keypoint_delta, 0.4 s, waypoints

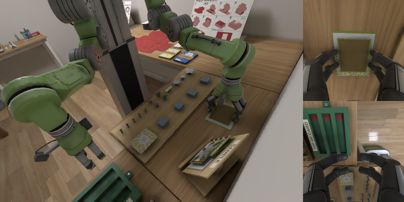R -262 402 223, 2 100 3, -71 0 70, 22, tips 18 -19 131, 18 19 130, -18 19 131, -18 -19 130. L 217 491 417, 0 100 0, -77 0 64, 79, tips 18 48 147, 18 -47 147, -18 -46 147, -18 48 147. Base. Camera 1312, -12 67 73, 98 18 0

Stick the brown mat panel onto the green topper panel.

R499499502499500500505502493t500499500i500500500m500500500r500500500 L500494500503500497497500503t500497500i500501500m500501500r500498500 B500500500
